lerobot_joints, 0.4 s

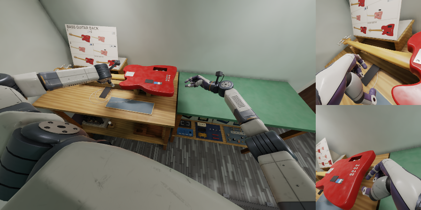R joints 59 8 -56 46 116 -45 -1, 679 93 969, -34 85 -41, 93 37 0, 10, tips 15 29 125, 16 65 125, 6 44 74, -10 40 66, -21 39 59. L joints 32 86 -50 107 34 -75 114, 478 583 946, 23 7 -97, -23 -97 -12, 38, tips 15 -11 113, 15 -83 114, 6 -44 74, -10 -40 66, -21 -39 59. Torso joints 737. Base. Head 26 53. Camera 116 32 1440, 54 26 -80, 44 -90 0
{"right_j1.pos": 58.5, "right_j2.pos": 8.4, "right_j3.pos": -56.3, "right_j4.pos": 45.5, "right_j5.pos": 115.7, "right_j6.pos": -44.7, "right_j7.pos": -0.7, "right_grip.pos": 10, "right_thumb_x.pos": 14.9, "right_thumb_y.pos": 29.2, "right_thumb_z.pos": 124.6, "right_index_x.pos": 15.6, "right_index_y.pos": 64.6, "right_index_z.pos": 125.3, "right_middle_x.pos": 6.2, "right_middle_y.pos": 43.9, "right_middle_z.pos": 74.2, "right_ring_x.pos": -9.8, "right_ring_y.pos": 40.1, "right_ring_z.pos": 65.8, "right_little_x.pos": -21.4, "right_little_y.pos": 39.0, "right_little_z.pos": 59.3, "left_j1.pos": 31.7, "left_j2.pos": 86.0, "left_j3.pos": -49.6, "left_j4.pos": 106.9, "left_j5.pos": 34.2, "left_j6.pos": -74.5, "left_j7.pos": 114.3, "left_grip.pos": 39, "left_thumb_x.pos": 14.8, "left_thumb_y.pos": -10.5, "left_thumb_z.pos": 113.0, "left_index_x.pos": 15.1, "left_index_y.pos": -82.8, "left_index_z.pos": 114.4, "left_middle_x.pos": 6.5, "left_middle_y.pos": -43.8, "left_middle_z.pos": 74.0, "left_ring_x.pos": -10.1, "left_ring_y.pos": -40.4, "left_ring_z.pos": 66.1, "left_little_x.pos": -21.2, "left_little_y.pos": -39.3, "left_little_z.pos": 59.5, "t1.pos": 736.8, "forward.pos": 0.0, "left.pos": 0.0, "turn_left.pos": 0.0, "pan.pos": 26.0, "tilt.pos": 53.0}

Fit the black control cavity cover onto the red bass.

{"right_j1.pos": 58.6, "right_j2.pos": 8.4, "right_j3.pos": -56.3, "right_j4.pos": 45.5, "right_j5.pos": 115.7, "right_j6.pos": -44.7, "right_j7.pos": -0.7, "right_grip.pos": 11, "right_thumb_x.pos": 14.8, "right_thumb_y.pos": 29.3, "right_thumb_z.pos": 124.7, "right_index_x.pos": 14.6, "right_index_y.pos": 64.4, "right_index_z.pos": 126.0, "right_middle_x.pos": 6.1, "right_middle_y.pos": 43.8, "right_middle_z.pos": 74.1, "right_ring_x.pos": -9.8, "right_ring_y.pos": 40.1, "right_ring_z.pos": 65.9, "right_little_x.pos": -21.3, "right_little_y.pos": 39.0, "right_little_z.pos": 59.4, "left_j1.pos": 37.6, "left_j2.pos": 77.9, "left_j3.pos": -52.4, "left_j4.pos": 87.5, "left_j5.pos": 43.6, "left_j6.pos": -79.6, "left_j7.pos": 109.0, "left_grip.pos": 39, "left_thumb_x.pos": 14.1, "left_thumb_y.pos": -10.7, "left_thumb_z.pos": 113.7, "left_index_x.pos": 15.1, "left_index_y.pos": -82.8, "left_index_z.pos": 114.4, "left_middle_x.pos": 6.5, "left_middle_y.pos": -43.8, "left_middle_z.pos": 74.1, "left_ring_x.pos": -10.2, "left_ring_y.pos": -40.2, "left_ring_z.pos": 65.4, "left_little_x.pos": -20.8, "left_little_y.pos": -39.3, "left_little_z.pos": 59.2, "t1.pos": 736.6, "forward.pos": -0.1, "left.pos": 0.1, "turn_left.pos": 0.0, "pan.pos": 25.8, "tilt.pos": 53.0}
